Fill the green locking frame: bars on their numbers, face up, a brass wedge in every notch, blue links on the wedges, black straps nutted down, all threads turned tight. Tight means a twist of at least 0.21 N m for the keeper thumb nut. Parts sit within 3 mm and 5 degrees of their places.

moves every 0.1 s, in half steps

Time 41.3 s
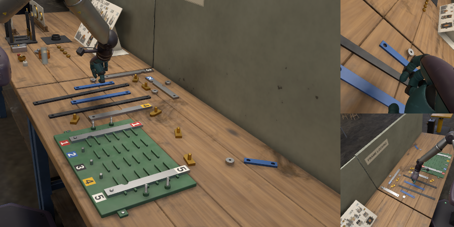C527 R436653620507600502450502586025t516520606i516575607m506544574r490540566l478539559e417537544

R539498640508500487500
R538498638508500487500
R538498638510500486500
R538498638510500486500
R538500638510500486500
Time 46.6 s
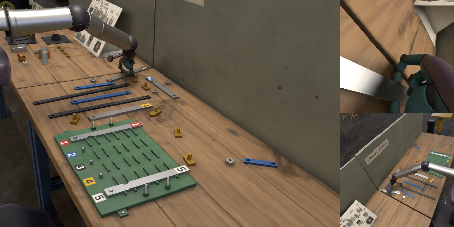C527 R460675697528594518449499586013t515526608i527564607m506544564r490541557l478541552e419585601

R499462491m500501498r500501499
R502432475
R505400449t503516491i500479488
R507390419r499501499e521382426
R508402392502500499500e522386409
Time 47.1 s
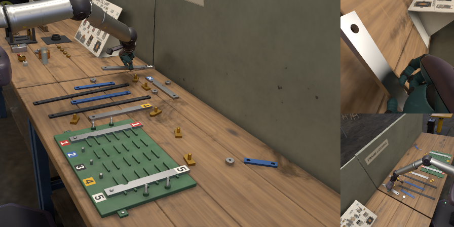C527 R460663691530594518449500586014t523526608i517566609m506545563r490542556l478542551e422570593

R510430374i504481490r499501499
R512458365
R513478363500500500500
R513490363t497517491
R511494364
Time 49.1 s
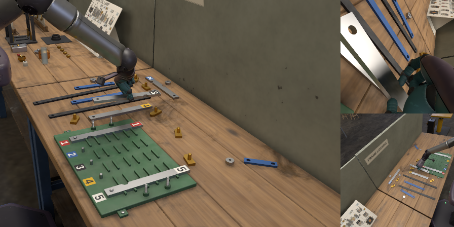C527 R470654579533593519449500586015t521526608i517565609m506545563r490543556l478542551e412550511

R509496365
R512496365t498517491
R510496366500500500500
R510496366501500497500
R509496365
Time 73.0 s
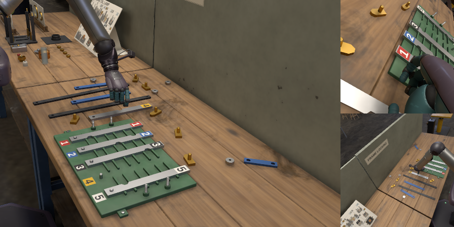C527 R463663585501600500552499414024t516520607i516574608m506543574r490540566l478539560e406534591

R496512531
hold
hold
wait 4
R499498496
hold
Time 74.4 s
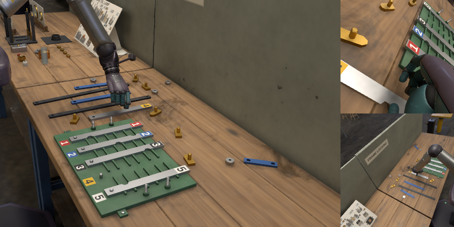C527 R463668588500600500552500414024t516520607i516574608m506543574r490540566l478539560e408539594

R499554498500498500500
R499540498
R499522498
R499510498500500500500
hold
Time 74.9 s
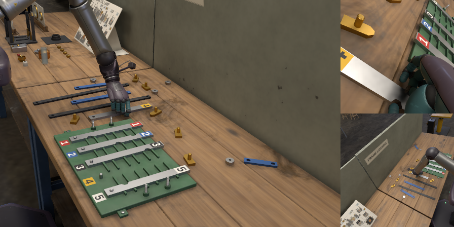C527 R463677588500600500552500415024t516520606i517574607m506543574r490540566l478539560e411545596

Rt500504500i500496501
hold
hold
Rt501503500i501496501
Rt501503500i501496501
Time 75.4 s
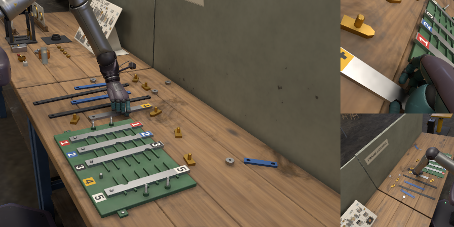C527 R463677588500600500552500415018t516523606i517570607m506543574r490540566l478539560e411545596

hold
Rt500498500i500496501
Rt500497500i500496501
Ri500496501
Ri500496501
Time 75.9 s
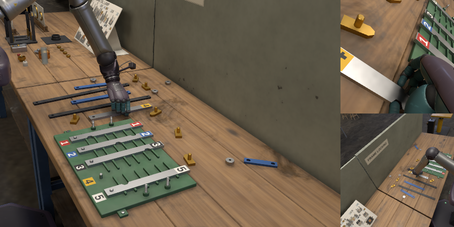C527 R463677588500600500552500415016t517523606i518564607m506543574r490540566l478539560e411545596

Ri500496501
Ri500496501
Ri500496501
Ri500500501
Rt500507498i501495497m500500499r500500499l501500499
Rt501514496i502489494m500500497r500500497l501500497
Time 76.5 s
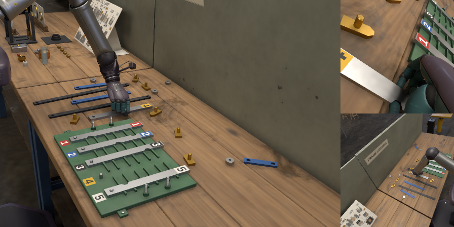C527 R463677588500600500552500415014t517523606i518560607m506543574r490540566l478539559e411545596

Rt502519494i503484491
Rt503515494m500500497r500500497
Rt504517493i504481490m500500497r500500497l501500498
Rm500500497l501501498
Rm500500497r500500497l500500498
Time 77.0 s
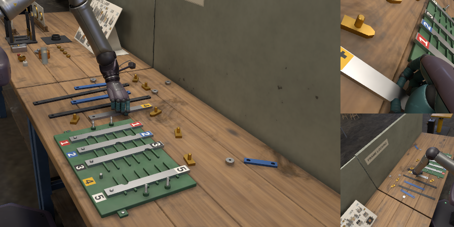C527 R463676588500600500553500415009t515528607i518561608m507543569r490540561l479540555e411545596

Ri504481489m500500497r500501497l500500498
hold
Rt504515491m500500497r500501497l500501498
hold
R498502497
R498496497m500501498r500501499l500501499
R498482497
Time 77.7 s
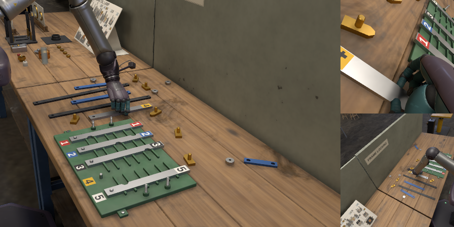C527 R463676588500600500553500415009t515528608i518561608m507544564r490541557l478541552e411545596

R498460497e486470493
R502432492i504480487m500501499r500501499l500501499
R504406481
R509400458
R517412431
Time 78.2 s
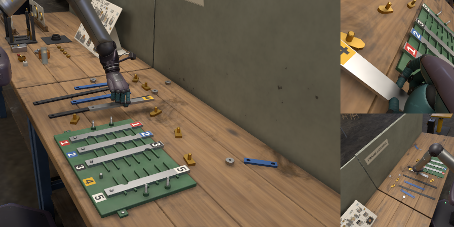C527 R463664586500600500552500415010t519528608i519560609m507545562r490542556l478542551e407535591

R523438404502500499500
R528464386e504474447
R529484373501502497500
R532492369501502497500
R530494368
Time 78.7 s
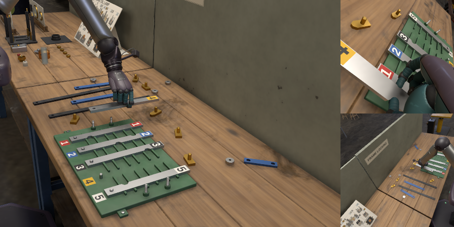C527 R469657563500600500552500414010t518528608i519560609m507545562r490542556l478542551e407529580

R530494368
R529496366501500497500
R530496368502500496500e524510441
R530496368e523514440
R530494370
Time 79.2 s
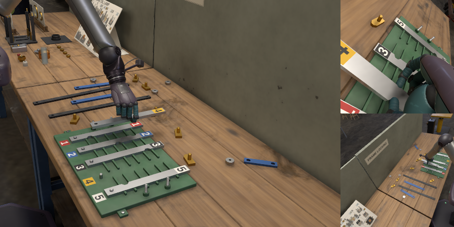C527 R475657536502600502552500414010t518528608i519560609m507545562r490542556l478542551e412530567

R529494369501502497500
R532494369
R530498368
R530506370501500497500
R528516374t500515490e521538415
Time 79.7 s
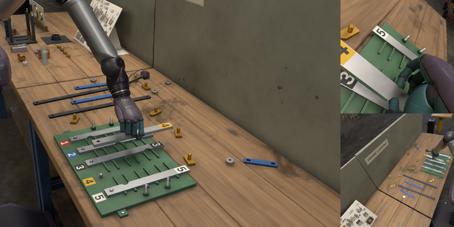C527 R482657509503600502551500414010t518528608i519560609m507545562r490542556l478542551e416534549

R525528385502500496500e522548421
R520532406
R514528431
R507516460
hold
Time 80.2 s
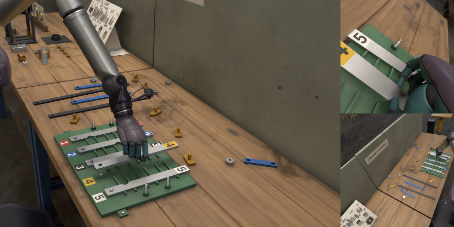C527 R486664490504600503551501414010t518529608i519561609m507545562r490542556l478542551e419543536

R499498496
hold
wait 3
R497494502
R496494505
hold
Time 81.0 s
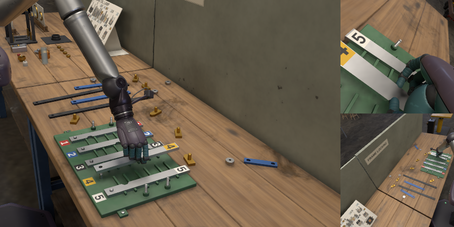C527 R486664489504600503551500414010t518529608i519561609m507545562r490542556l478542551e419543536

hold
hold
hold
R498496494
R498496489
R499498484
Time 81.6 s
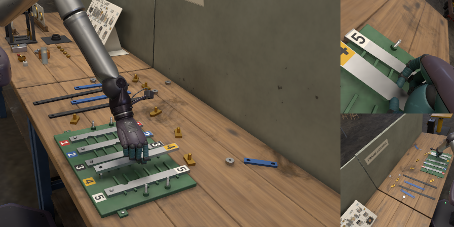C527 R487664488504600503551500414010t518529608i519560609m507545562r490542556l478542551e419543535

R500500486
R499498491
hold
hold
R497494499
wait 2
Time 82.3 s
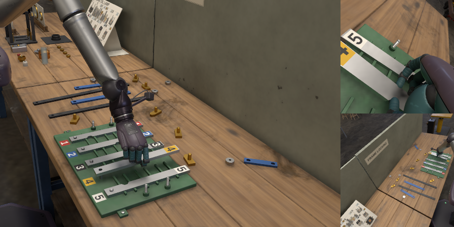C527 R487665487504600503551500414010t518529608i519560609m507545562r490542556l478542551e419544533

R497498499
R498502501t499515490
R498508501
R497510502
R497508502
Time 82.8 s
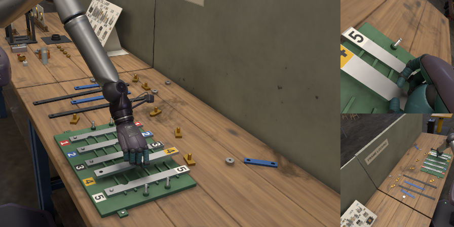C527 R487667487504600503551500414009t517529608i519561609m507545562r490542556l478542551e420546534

hold
hold
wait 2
R497486499
R496480501
R495478503
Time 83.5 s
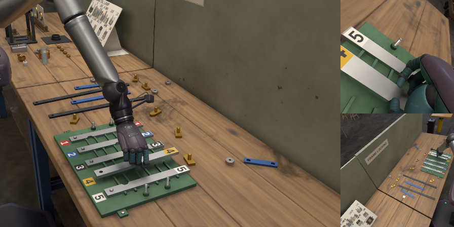C527 R487667487504600503551500414009t517529608i519561609m507545562r490542556l478542551e420546534

R494486509
R496498508
R497508507
R497514502
R498514501
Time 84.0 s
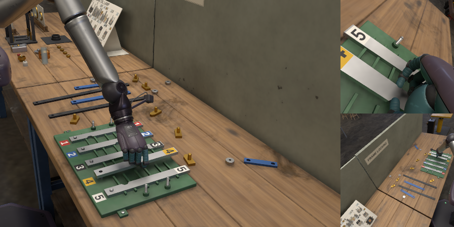C527 R486668488504600503551500414009t517529608i519561609m507545562r490542556l478542551e420546535

hold
hold
hold
hold
R493494504499496498500
R493494507497494499500
